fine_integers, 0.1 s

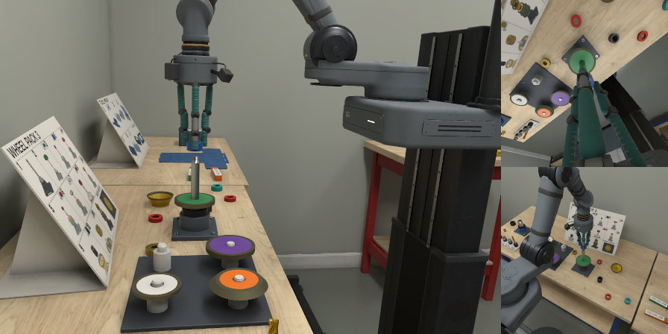R 516 -70 228, 0 0 -100, 0 -100 0, 35. Base. Camera 535 909 403, -15 -96 -23, -99 15 4
51622,-7020,22750,31374,-35,-29,3511,0,0,0

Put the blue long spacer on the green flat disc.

51679,-6932,22029,31439,-37,28,2417,1,24,-1
